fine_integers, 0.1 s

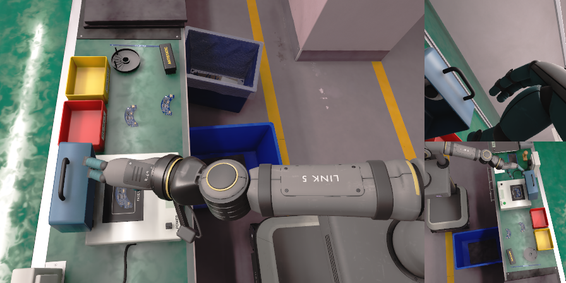R 211 639 258, 39 40 -83, 8 88 46, 51, tips 13 7 105, 18 69 105, 3 71 105. Camera 48 527 745, 40 -11 -91, -7 -99 9
21113,63915,25821,2406,26886,6353,5055,1271,674,10459,1777,6900,10522,350,7078,10514

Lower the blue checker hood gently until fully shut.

20082,67929,25553,3018,25574,7307,4974,1273,725,10458,1775,7010,10522,358,7022,10515
